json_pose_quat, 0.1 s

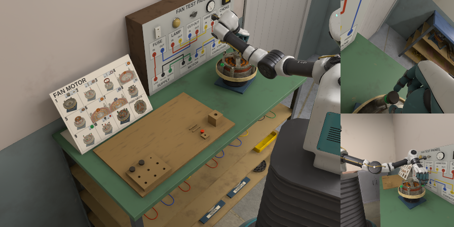R 508 -606 157, 0 0 -100, -34 -94 0, 13, tips 10 28 123, 16 67 125, 7 45 63, -10 43 56, -22 42 51. Base. Camera 94 905 1098, 36 -65 -67, -89 -45 -4
{"arm": {"position": [0.508, -0.606, 0.157], "rotation": [0.001, -0.985, 0.175, 0.000], "gripper": 0.013, "thumb": [0.010, 0.028, 0.123], "index": [0.016, 0.067, 0.125], "middle": [0.007, 0.045, 0.063], "ring": [-0.010, 0.043, 0.056], "little": [-0.022, 0.042, 0.051]}, "base": [0.000, 0.000, 0.000]}

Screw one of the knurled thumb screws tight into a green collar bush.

{"arm": {"position": [0.509, -0.607, 0.156], "rotation": [0.002, -0.992, 0.127, 0.001], "gripper": 0.015, "thumb": [0.012, 0.025, 0.124], "middle": [0.007, 0.044, 0.067], "ring": [-0.010, 0.042, 0.059], "little": [-0.022, 0.041, 0.053]}}
